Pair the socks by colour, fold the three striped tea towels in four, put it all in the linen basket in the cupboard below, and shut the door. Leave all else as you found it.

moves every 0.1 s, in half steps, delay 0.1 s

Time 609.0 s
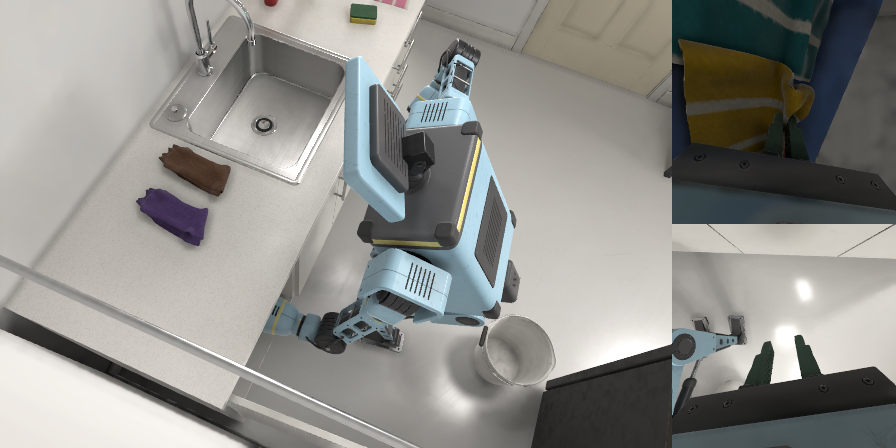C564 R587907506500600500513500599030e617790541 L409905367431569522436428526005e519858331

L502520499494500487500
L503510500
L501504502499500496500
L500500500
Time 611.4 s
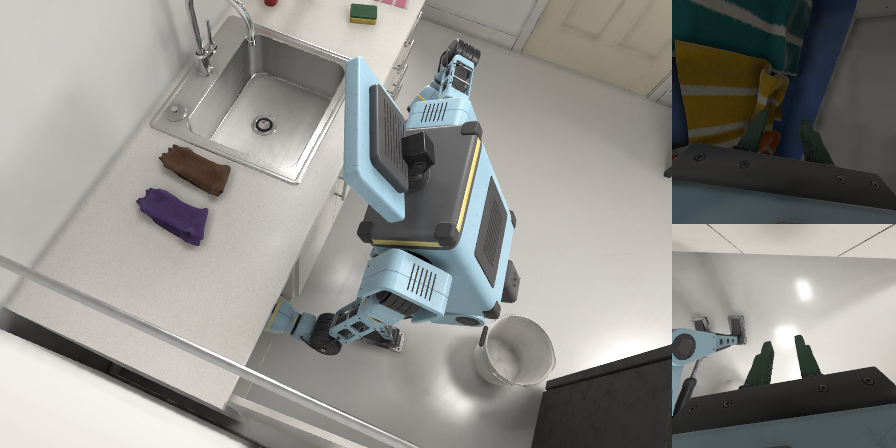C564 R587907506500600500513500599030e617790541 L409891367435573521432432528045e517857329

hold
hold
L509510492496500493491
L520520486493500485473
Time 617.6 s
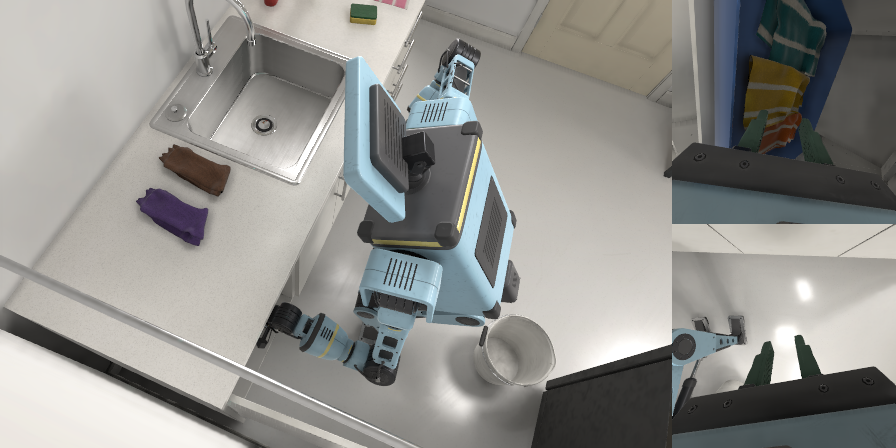C564 R587907506500600500513500599030e617790541 L450886351428565525440424525047e563860306

L587506470492500475503
L585506471489500470500
L580506471489502470500e525474464
L574508473489502468500e512476464
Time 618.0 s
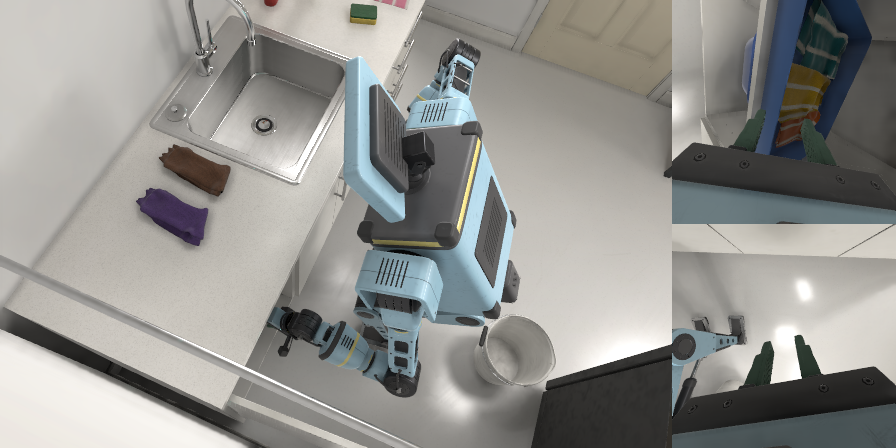C564 R587907506500600500513500599030e617790541 L469886344440577522429436529050e572854298

L568508475489500468504e503482472
L563506479487500469500
L559504480487500469500
L556504480489500468500
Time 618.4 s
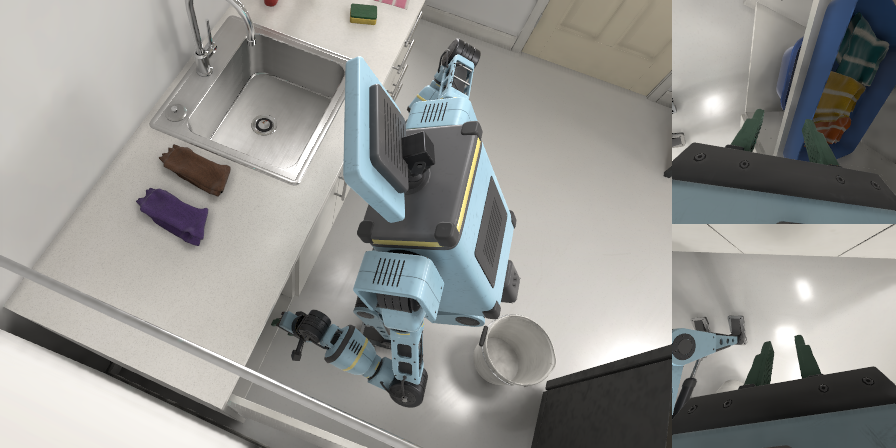C564 R587907506500600500513500599030e617790541 L484887339460590515416457534054e572851293

L552504481489500468503
L546502483487500469500
L541502484489502470500
L530502489491500476500
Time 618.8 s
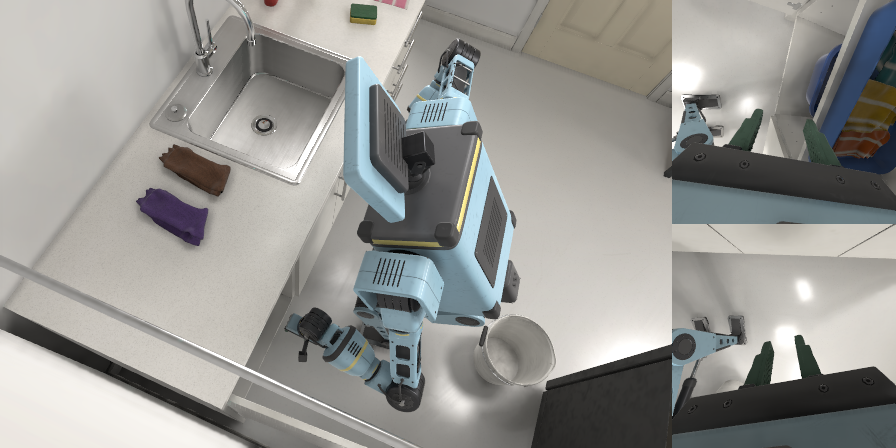C564 R587907506500600500513500599030e617790541 L495887335482598507409480537057e568850291

L519502495494500484500
L509500498498500491500
hold
hold
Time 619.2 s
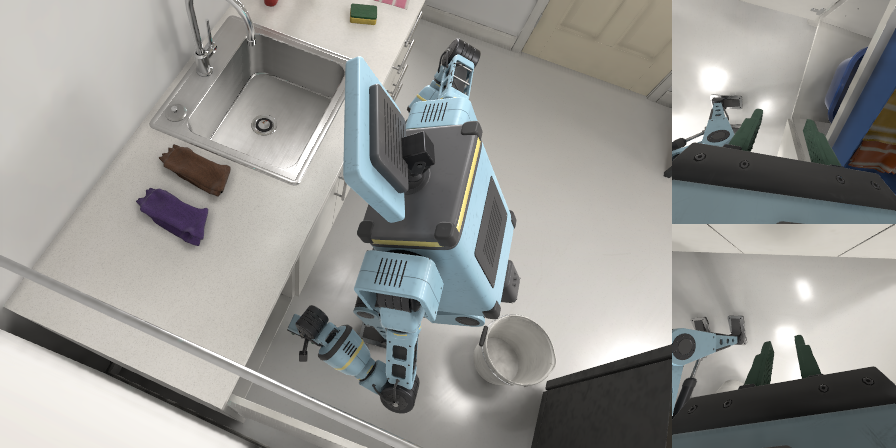C564 R587907506500600500513500599030e617790541 L498888334492600503408491537057e566850291

L500500500
hold
R498492501e500492500 L500492500e502496506
R496478501e503478500 L498476501e506490516
R497462500e504464499 L497462500e508484525
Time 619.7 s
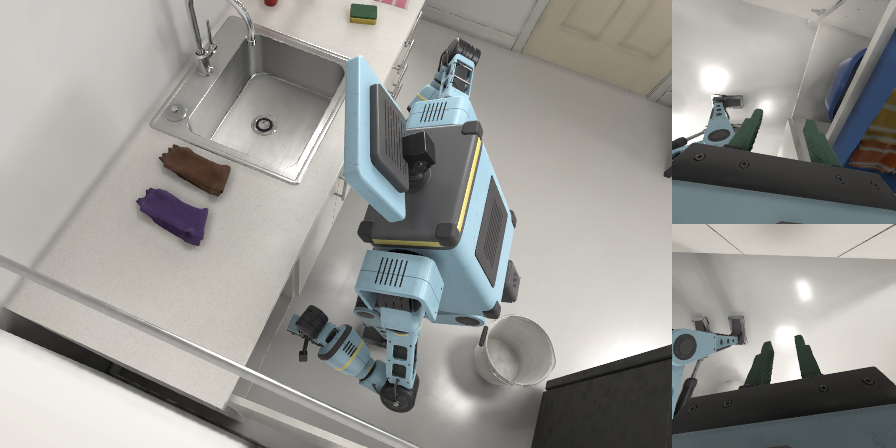C564 R586905506500600500513500599030e617788541 L498885334492600504408491537057e566849292

R500452500e503450500 L497452500e506480526
R498446501500500503500e500446500 L498446501e503478526
R498450501e503450500 L498450501498500501500e504474520
R498456501500500500500e506458498 L500456500e505472519
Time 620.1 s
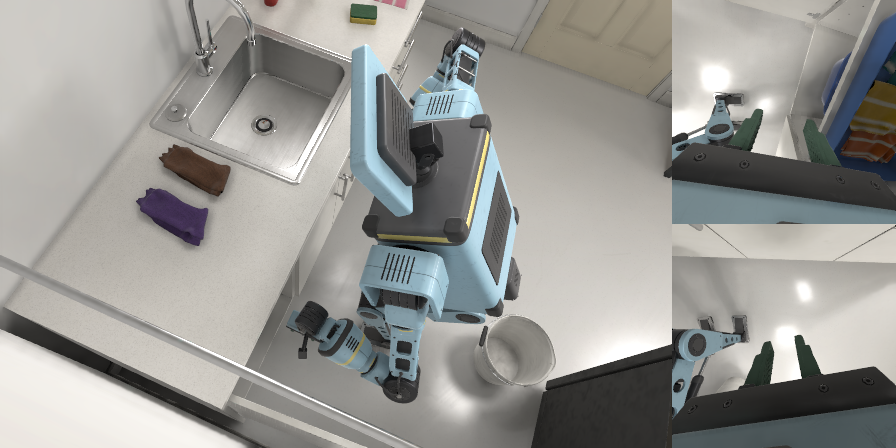C564 R586893506498600500513500599030e617777541 L498874334491600503408490537057e567844298

R502458499e506462498 L500458500500500500500e505472519
R502458499e507462496 L500458500e505472519
R500462500e510464497 L500462500e507470521
R501466502e515472496 L502468499e510470525
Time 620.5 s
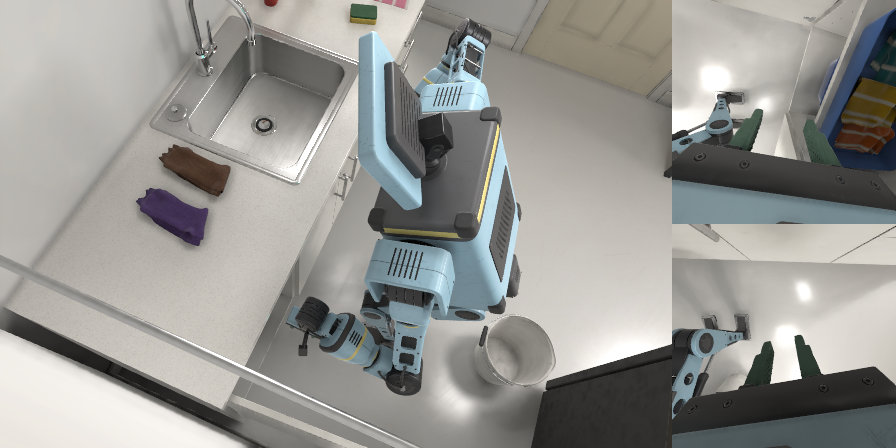C564 R586884506499600500513500599030e619768540 L498865334491600504408490537057e568838302

R506476498e518482493 L503478497e514474527
R503490497499500498500e512494495 L504492499499500498500e512490524
L503500500e504502515
hold
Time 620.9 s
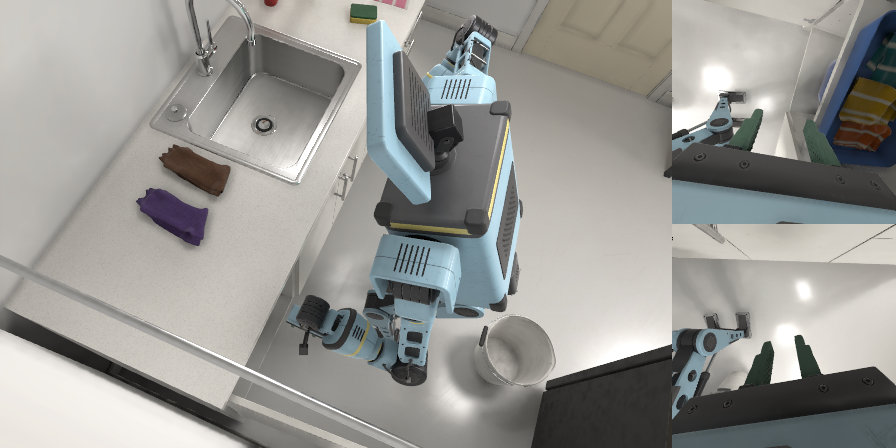C564 R587882506500600500513500599030e621766539 L499862334492600503408491537057e570835307

hold
hold
L495478497504500499500e485494481
L488454492508502501500e468486461
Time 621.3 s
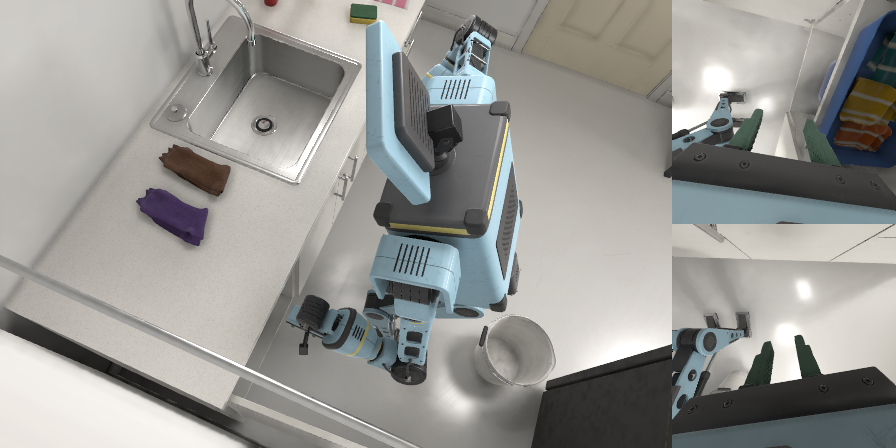C564 R587881506500600500513500599030e621766539 L498860333492600504408491537057e569835305

L480430488511502501500e453474443
L479414487516502500500e440462430
L480408488516502500500e436452423
L482408491516502500500e440446427
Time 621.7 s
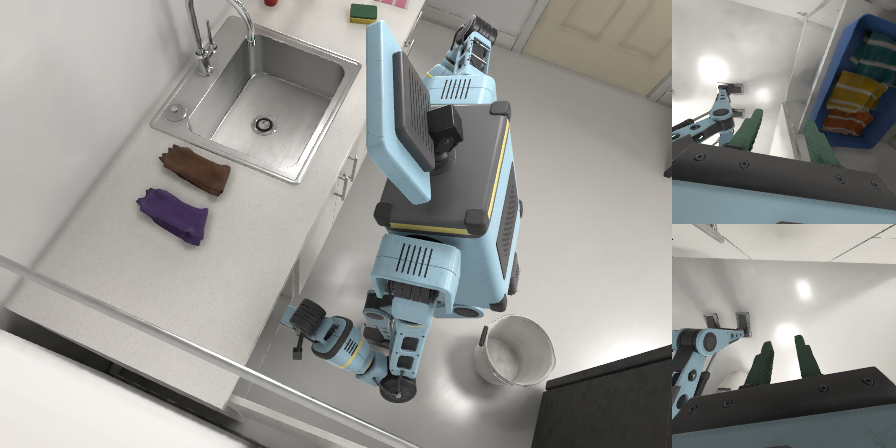C564 R587881506500600500513500599030e621766539 L494843331491599514408487538057e557827291

L484400493513502503500e440440433
L485398491510502502500e441430435
L489402493508502504500e448416434
L487406497508502504500e455404433
